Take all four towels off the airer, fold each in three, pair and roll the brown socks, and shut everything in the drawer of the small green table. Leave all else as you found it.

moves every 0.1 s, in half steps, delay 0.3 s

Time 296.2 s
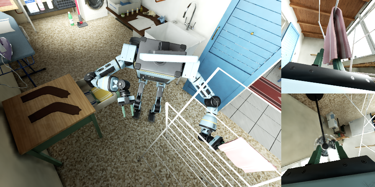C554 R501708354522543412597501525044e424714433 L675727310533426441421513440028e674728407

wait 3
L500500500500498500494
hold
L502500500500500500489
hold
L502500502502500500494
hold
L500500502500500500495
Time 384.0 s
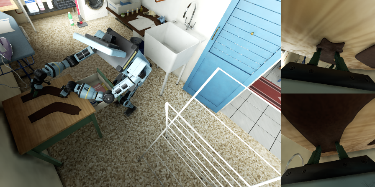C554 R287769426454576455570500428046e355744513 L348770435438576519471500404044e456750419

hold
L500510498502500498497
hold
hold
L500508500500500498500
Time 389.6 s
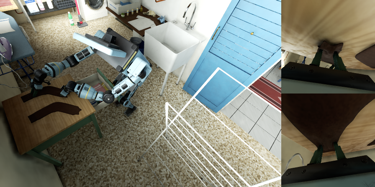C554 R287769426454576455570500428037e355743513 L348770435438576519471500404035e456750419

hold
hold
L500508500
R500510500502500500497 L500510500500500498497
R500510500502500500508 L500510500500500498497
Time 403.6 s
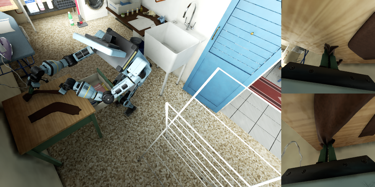C554 R290755421454577455570500429004e355738508 L351755430439577518472501404004e455745414

R525496469 L523496473500498498500
R525496469500498500500 L525496471
R525496469 L525496471
R523496471 L523498471
R523496469 L523498473
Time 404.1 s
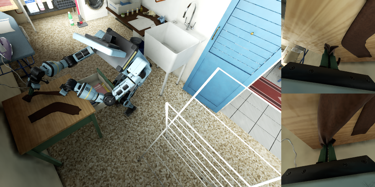C554 R296751414454577455570500429004e356735503 L357751424439577518473501404004e458745410

R525498469 L525496471500498500500
R525498469500498500500 L525494471
R525496471 L523496471
R523494469 L523498473
R523498469 L525498471
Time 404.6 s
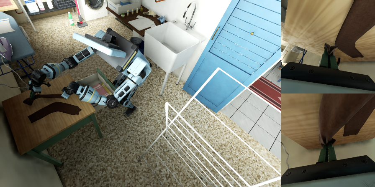C554 R303750406455577455571500429004e359734497 L364750416439577517474501404004e463747405

R525502469 L525500471500498500500
R525506471 L523506471
R525508469500498500500 L523510473
R523508469 L525508473
R525508469 L525508471
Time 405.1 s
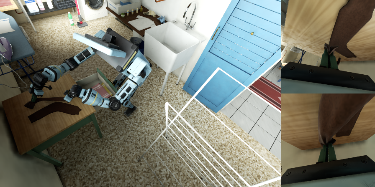C554 R309750398455577454571500430004e363732491 L370750409439577517474501403004e469748401

R525510471 L525510471500498500500
R525510471 L523510471
R523508471498498500500 L521508474
R512504483 L514504482
hold
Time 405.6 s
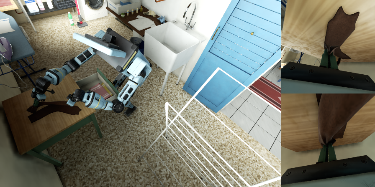C554 R316752390456577454572500430004e368730485 L377752401439577516475501403004e476751397

hold
hold
R500500500
hold
hold
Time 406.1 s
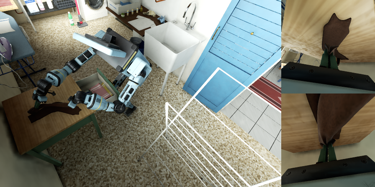C554 R318753387456577453572499431004e370729482 L379753398439577516475501403004e478751396

hold
hold
R499500492496500504500 L497502494
R497502486491500511500 L497502486
R496504484489500513500 L494502483
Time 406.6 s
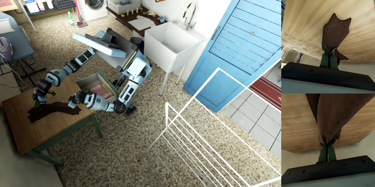C554 R318753387456577453572499431004e370729482 L379753398439577516475501403004e478751396

R494502485489500511500 L494502483
R496500482487500511500 L494504485498500502500
R496500484487498511500 L494504485
R496502484489498511500e497510510 L494504485
R497504486489500511500 L494502485500498500500
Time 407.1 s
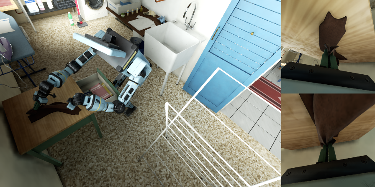C554 R317753383449568447572500431004e371732483 L378754394438577516475501403004e478750396

R501508492494500505500 L501508492
R508516497502500498500 L506516497
R510518499504500496500 L510522501
R510520501504500496500 L510520501
R508522501506500495500 L510520501
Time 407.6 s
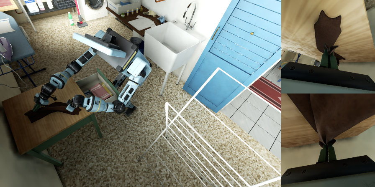C554 R317755380445560442573500431004e371735484 L377756391438577515476500403004e478750395

R508522501506500495500 L508520501
R508520503506500495500 L508520503
R509520507507500493500 L511520507
R509520509509500493500 L511520509
R509520507509500493500 L509520509
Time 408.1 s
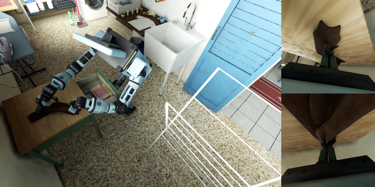C554 R319760380448565445573500431004e373736483 L379761391438577515476500403004e481753396

R509522507507500493500 L509520507
R509520507507500493500 L509518507
L507512505
R502502502
hold
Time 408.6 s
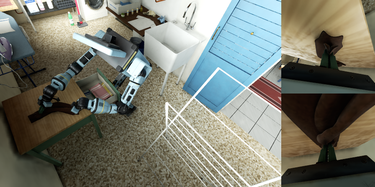C554 R322766382452572450573500432004e374736482 L382766393438577515476500403004e485757397

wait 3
R498504500 L500502500
R498506500500500498500 L500506500
R500506498 L500508500
R500504498498500500510 L500506500500502500510
R500502500498500500506 L500502500500502500507
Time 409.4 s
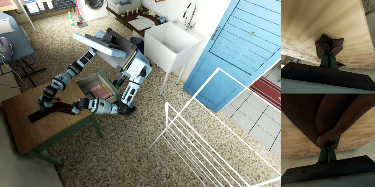C554 R322767382453573451573501432004e374736482 L382767394438577515476500403004e486758397

hold
L500500500
R500500500502500500511 L500500500500500500511
hold
R500500498500500500500
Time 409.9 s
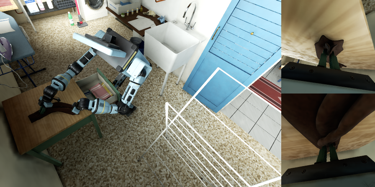C554 R322768382454573450573499432011e374736482 L382769394438577516475500403011e486759397

hold
R500500500500500500511 L500500500500500500511
hold
R500500500500500500511 L500500500500500500511
hold
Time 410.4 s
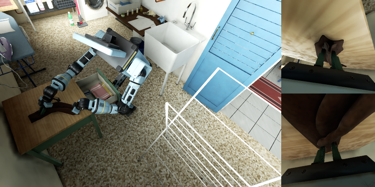C554 R322768382454573450573500432021e374736482 L382769394438577516475500403022e486759397

R500500500500500500510 L500500500500500500510
hold
hold
hold
R500484504 L504486498
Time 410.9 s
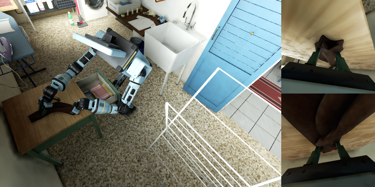C554 R322768382454573450573500432054e374736482 L382768394438577516475500403054e486759397

R503466506 L506472497
R505456508 L506464497
R505458506 L506464499502498500500
R505460506 L508466497
R505462506 L508468495
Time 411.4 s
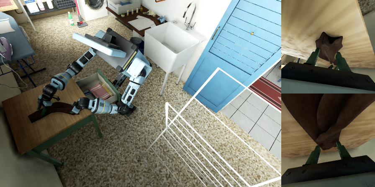C554 R322763383454573450573500432054e373736482 L383765394438577516475500403054e486758397

R502476504 L504478498
R500492502
R500500500500502500500
hold
R500500500
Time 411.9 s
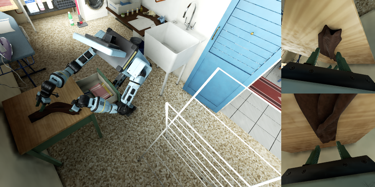C554 R324755385454573450573500432054e371734483 L385757393438577516476500403054e485755395

R502500502498498500500 L504498500498502500503
R519492506489496495500 L517486492494512501500
R537484510483496490500 L533472487488520501500
R546480513481496488500 L541464484484524502500
R548480513479494488500e490540537 L541466484484526502503
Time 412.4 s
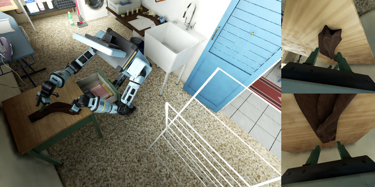C554 R324754385454573449573499432054e371734484 L385757393438577516474500403057e485754394

R546478513479494488500 L540466482486526501500
R546480513478494486500 L540466482486526501500
R550488513484496478500 L540470478490526501500
R552498513489500469500 L538476476494526503503
R553502511490500467500 L537476474496528502500
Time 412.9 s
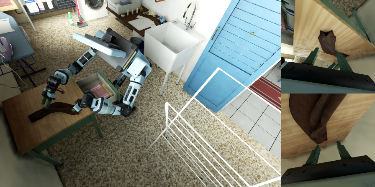C554 R336748389464566434575478437054e369745493 L396748388441578519453486413060e491750388

R555504510490500467500 L539476474496528502500
R554502512490502467500 L537478474496528502500
R554500512490502467500 L537478474496528502503
R553500511490500465500 L537478474498526502500
R553500511490500465500 L539478472498526500500e520466480
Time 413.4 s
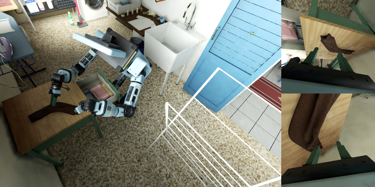C554 R351748392483565426565451442054e372753496 L407741382445578530433480429063e496744383

R554500512490500467500 L539476474496528500500e526456477
R554500512490500467500 L539476474496528502503e526454479
R553500511490500467500 L539478474496528502500e524456481
R553500511492500467500 L539478472496526502500e520458484
R554500512492500465500 L539478472496526502500e517460486
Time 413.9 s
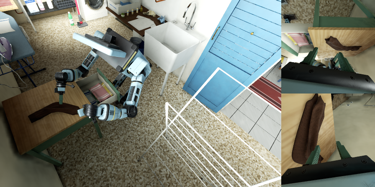C554 R365748396503560420545428447054e378762498 L417735375453578541417477449069e501736379

R549498511491502469500 L538478476496526502500e517460488
R529500507494502481500 L523488486498516500500e509474493
R512498503 L507494493
R500500500
hold
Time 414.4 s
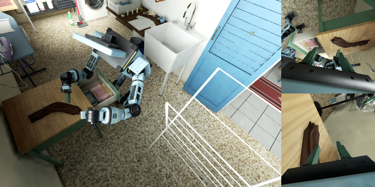C554 R379748399519550416521414453054e388770500 L427729368462579548408473471069e507725374

hold
hold
R500500500e479494510
Re450486525
Re433476535
Re430468538
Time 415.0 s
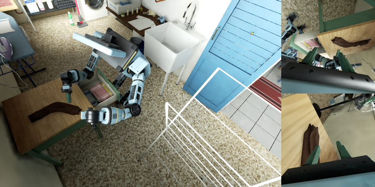C554 R379748399519550416520414454054e389770501 L428729367463579549408474472069e507723374

Re431462535
Re435458533 L500502500
R498500500e439454529
Re442450526
Re446446524
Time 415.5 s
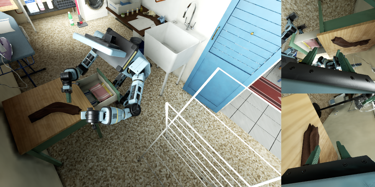C554 R379748399519550416520414453054e373764509 L428729367463579548408474472069e507723374

R498500502e450442521
Re456440519
Re461438514
Re465436512
Re469436509
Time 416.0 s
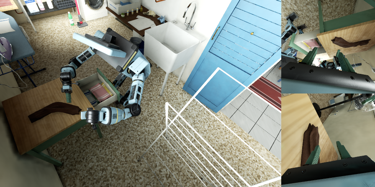C554 R379748399519550416520414454054e358750516 L428729367463579549408474472069e507723374

Re473436507
Re476436504
R498498500e480434502
Re486434499
Re490434497
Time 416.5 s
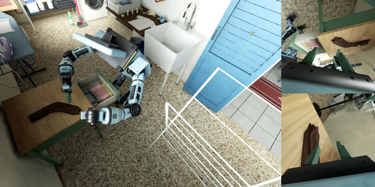C554 R379748399519550416520414454054e349733519 L428729367463579549408474472069e507723374

Re492436497
Re495436492
R500500500e499436490
Re503438488
Re505442489
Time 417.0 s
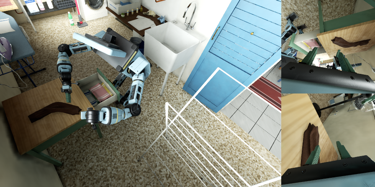C554 R379748399520550416520414454054e345715518 L428729367463579548408474472069e507723374

Re505450493
R500500502
hold
hold
hold
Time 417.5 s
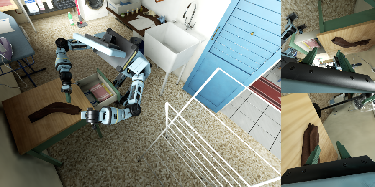C554 R379748399520550416520414454054e346700516 L428729367463579548408474472069e507723374

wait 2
R504502500501502494500
R510506499505504487500e503494492
R516510498508504481500
R520510500509506475500
R522510500513510468500e507492485
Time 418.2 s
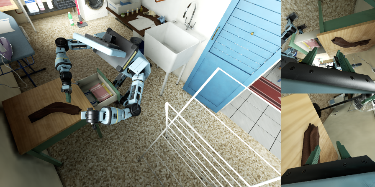C554 R379748399520550416518414453054e346699516 L428729367463579548408474472069e507723374

R524514499516512464500e508486483
R526512497516514460500e510482481
R526514497518518456500e512482477
R522510496519522454500e512480477
R517510494519524454500e514480476
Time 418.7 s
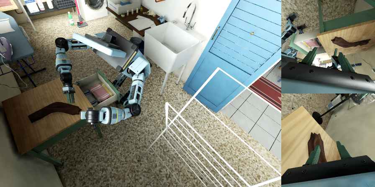C554 R385751399527553420493418443054e347697512 L428729367463579548408474472069e507723374

R513508491519528454500e514480478
R509508489519530454500e514480478
R503506488518532456500
R497506486516532458500
R490504485514532460500
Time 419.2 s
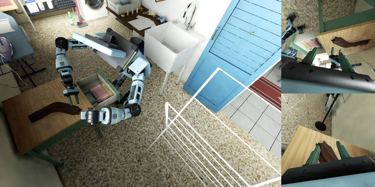C554 R390754397534553422449441437054e351692506 L428729367463579548408474472069e507723374

R484504486514534464500
R484502486513532470500e518476480
R483502488509528475500e513486487
R481504490507526475500
R483502492506522481500
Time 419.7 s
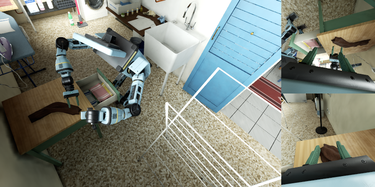C554 R389756393531552421415477452054e355687500 L427729367463579548408474472069e507723374

R487502495505518487500
R492500497503512492500
R496502498502506496500
hold
hold
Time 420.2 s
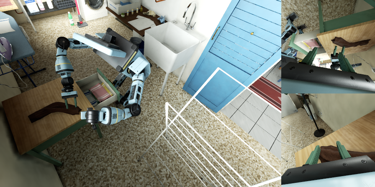C554 R385756391523553418404497471054e358683497 L428729367463579548408474472069e507723374

R500510502
R498522502
R494528505500500498500
R494526505
R494526505
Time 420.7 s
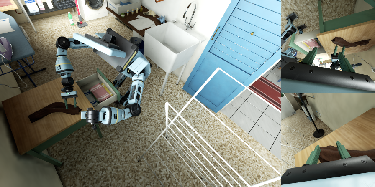C554 R384757391522553418403499474054e358683497 L428729367463579548408474472069e507723374

R496522502
R498514502
hold
R500500500
hold
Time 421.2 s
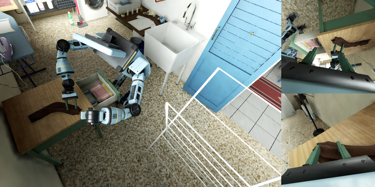C554 R383764392522553418403500474054e356690497 L428729367463579548408474472069e507723374

hold
R500504500
R500506500
R500506500
R500506500
R500508500
R500508500
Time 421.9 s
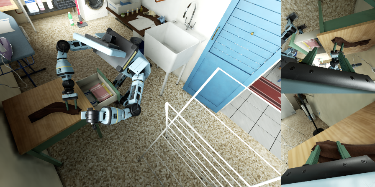C554 R383766392522553418403500474054e356691497 L428729367463579548408474472069e507723374

R500506500
R500506500
R500506500502500502500
R500508500
R500506498500500500500
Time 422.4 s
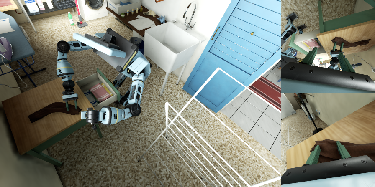C554 R383767392522553418403500474054e356692497 L428729367463579548408474472069e507723374

R500508500
hold
R500500500
hold
hold
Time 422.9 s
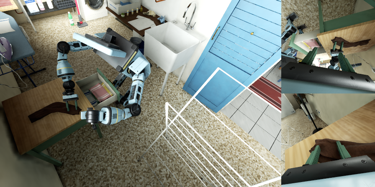C554 R383769392522553418403500474054e356693496 L428729367463579548408474472069e507723374

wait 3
R500502500
R500504500
R500506500
R500506500
R500508500500500500496
hold
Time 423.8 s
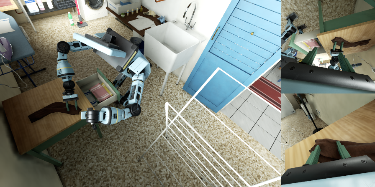C554 R383769392522553418403500474054e356693496 L428729367463579548408474472069e507723374

R498508500502500500496
R496510500
R496510500502500502496
R496508500
R496510500502500500495
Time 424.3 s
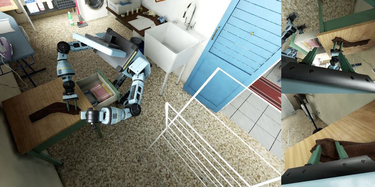C554 R383769392522552418403500474046e356694496 L428729367463579548408474472069e507723374

R496510498
R496510500502500500496
R496510500
R496510500502500502495
hold
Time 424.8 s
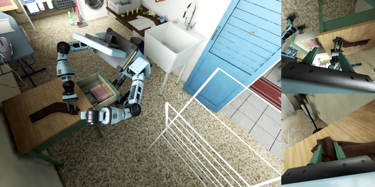C554 R382769391523552418404500474037e355695497 L428729367463579548408474472069e507723374

R496510500504500502496
hold
R496510500502500500495
hold
R496510500502500500495
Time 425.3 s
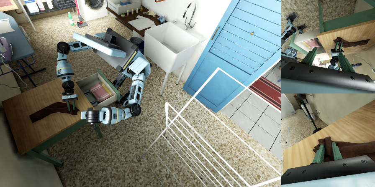C554 R382769391522552418404500474025e355695497 L428729367463579548408474472069e507723374

hold
R496510500502502502492
R496510500502502502492
hold
hold
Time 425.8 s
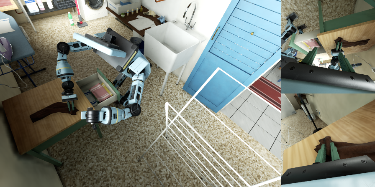C554 R381769391523552418404500473016e355696498 L428729367463579548408474472069e507723374

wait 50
R498508500
R498500498500500500500
R498478496494498499500
R497444494484498498500e485498526
R495408492474498497500e482488536
R495380494465498496500e477488549
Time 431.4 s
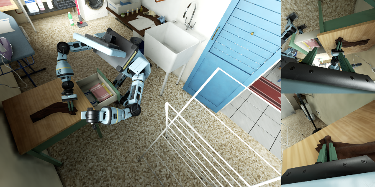C554 R381768391522552417404500474009e355695497 L428729367463579548408474472069e507723374

R494358501459496496500e474494557
R495348511457494496500e474496561
R496342521456492499500e477494565
R499352528458492500500e482496556
R499370532462492502500e483496552
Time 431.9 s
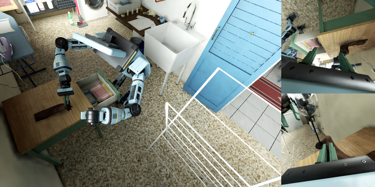C554 R379738390526525407404494472009e350693508 L428729367463579549408474472069e507723374

R501400532470494501500
R502434524480494500500
R501466512490496501500
hold
hold
